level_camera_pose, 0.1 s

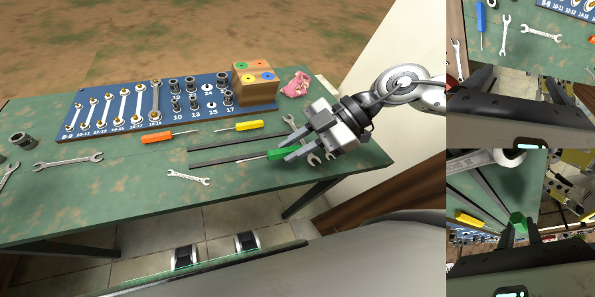R 150 322 217, -67 73 -13, 21 2 -98, 26. L -457 173 125, 0 100 0, 98 0 21, 110. Base. Head -12 55. Camera 389, 0 82 57, 100 0 0
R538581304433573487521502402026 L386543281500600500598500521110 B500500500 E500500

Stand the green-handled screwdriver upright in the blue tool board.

R536573311442581492524507403001
